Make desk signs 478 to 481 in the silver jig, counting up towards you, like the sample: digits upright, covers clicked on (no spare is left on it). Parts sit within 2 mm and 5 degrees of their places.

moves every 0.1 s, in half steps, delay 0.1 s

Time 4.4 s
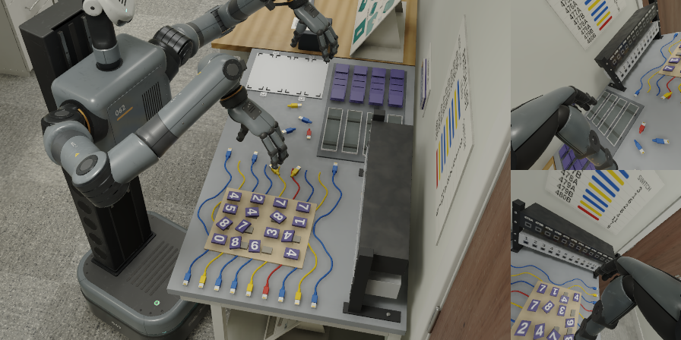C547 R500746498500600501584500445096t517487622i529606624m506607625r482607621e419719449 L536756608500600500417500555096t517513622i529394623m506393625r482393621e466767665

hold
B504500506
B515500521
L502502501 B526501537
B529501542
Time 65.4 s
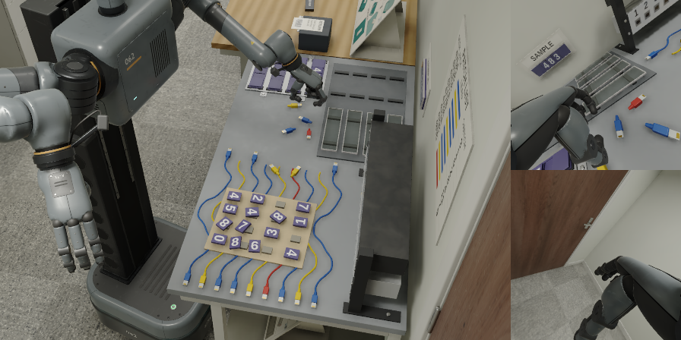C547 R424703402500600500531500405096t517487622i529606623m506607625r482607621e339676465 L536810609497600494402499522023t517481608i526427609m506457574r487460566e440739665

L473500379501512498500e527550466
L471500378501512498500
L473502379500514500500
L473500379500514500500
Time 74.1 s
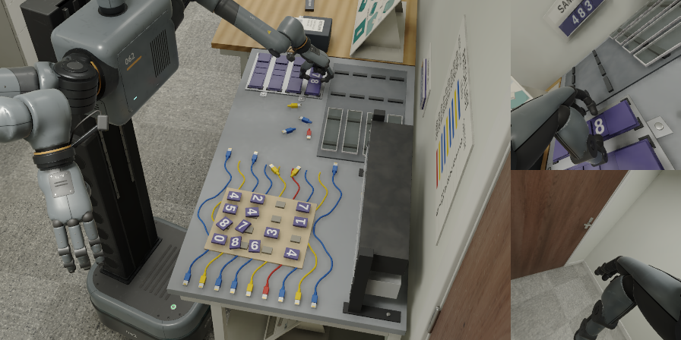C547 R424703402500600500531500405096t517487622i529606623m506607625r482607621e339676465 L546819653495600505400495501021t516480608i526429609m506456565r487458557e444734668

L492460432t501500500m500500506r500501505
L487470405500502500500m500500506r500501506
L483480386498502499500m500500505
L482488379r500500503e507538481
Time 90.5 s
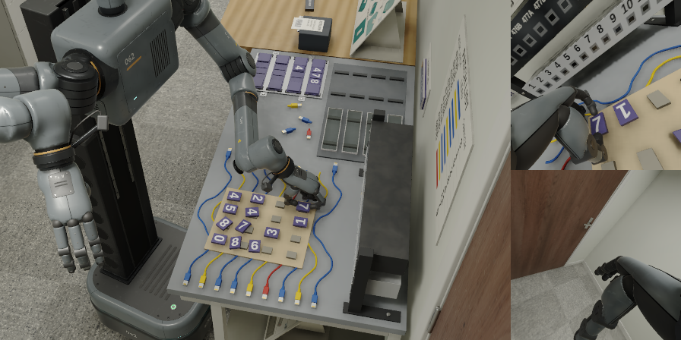C547 R424703402500600500531500405096t517487622i529606623m506607625r482607621e339676465 L529818513500600499400500507018t517478607i526430609m506456572r487460564e483767604

L500456566t500494499i499506498m500500497r500500497e503490563
L503464597e491486589
L505476617502498501500t501493498i500507498m500500497r500499497e481478606
L504488628e471468613
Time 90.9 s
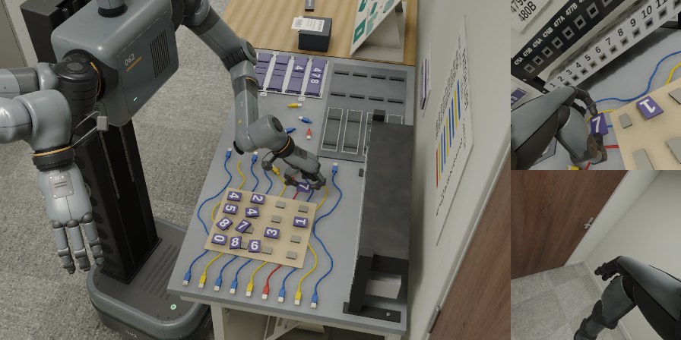C547 R424703402500600500531500405096t517487622i529606623m506607625r482607621e339676465 L529809530500600499400501507018t517478608i526430609m506456568r487460560e481763624

L502494627m500500497r500499498e464458614
L502498627500498500500e461446612
L503500630m500499498r500499499
L504500628
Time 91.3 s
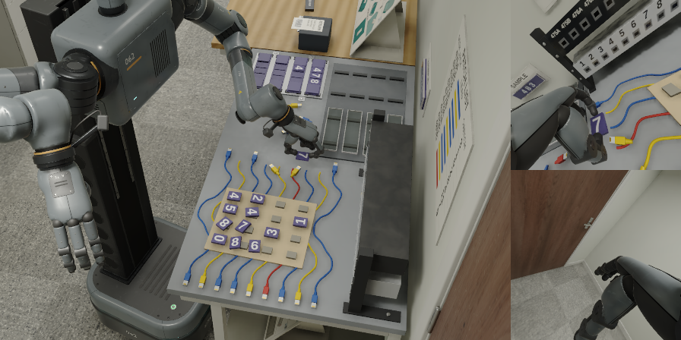C547 R424703402500600500531500405096t517487622i529606623m506607625r482607621e339676465 L530808555500600499400500505018t517478608i526430609m506456565r487459558e475755643

L503500630
L504500628e459400578
L504500628500498500500e460392565
L504500628e461392550
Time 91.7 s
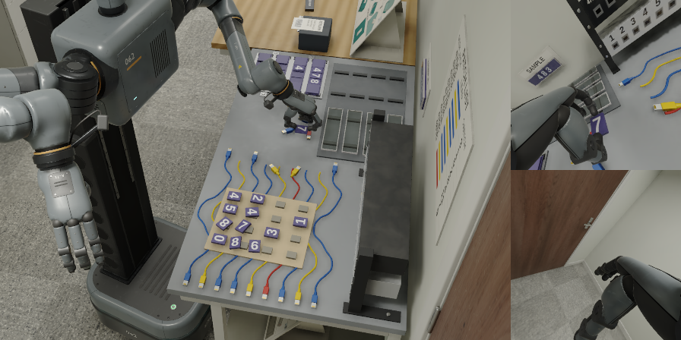C547 R424703402500600500531500405096t517487622i529606623m506607625r482607621e339676465 L530807587500600499400500505018t517478608i526430609m506455564r487458557e462729666

L503500630e458400538
L501500631
L500500632502498501500
L501500631
